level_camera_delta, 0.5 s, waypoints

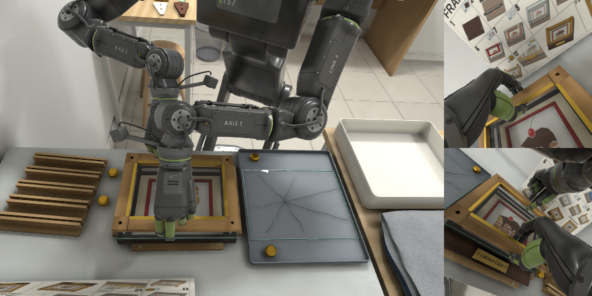R -71 574 466, 0 100 2, 4 2 -100, 24, tips 15 27 124, 24 66 125, 7 66 124, -10 43 56, -22 41 51. L -61 576 299, 0 100 0, -5 0 100, 24, tips 15 -28 124, 24 -67 126, 7 -67 125, -10 -43 56, -22 -41 51. Base. Camera 1452, 7 75 66, 100 -9 0

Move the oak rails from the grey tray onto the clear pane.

R500502498499500499485t503533487i498486495m499485493r500499500l501500500 L499503503501501499485t503472490i497518494m499517493r500500500l500500500 B500500500
